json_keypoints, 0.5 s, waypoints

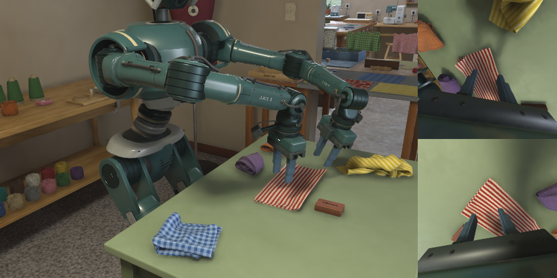R 461 -42 884, -8 5 -100, -84 53 9, 47. L 511 146 873, -34 2 -94, 80 -51 -30, 43. Base. Camera 849 -977 1362, -52 78 -35, 83 55 -2
{"right": {"points": [470.8, -48.3, 1003.3, 489.5, -59.8, 880.7, 433.3, -24.4, 887.0]}, "left": {"points": [552.3, 144.2, 986.0, 536.4, 130.1, 863.8, 486.0, 162.4, 882.8]}, "base": [0.0, 0.0, 0.000]}

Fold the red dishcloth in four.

{"right": {"points": [418.3, -12.4, 1005.0, 445.7, -40.4, 885.6, 403.4, 21.2, 884.9]}, "left": {"points": [543.1, 99.0, 991.9, 526.1, 71.8, 870.9, 486.7, 129.1, 884.3]}, "base": [0.0, -0.2, 0.000]}
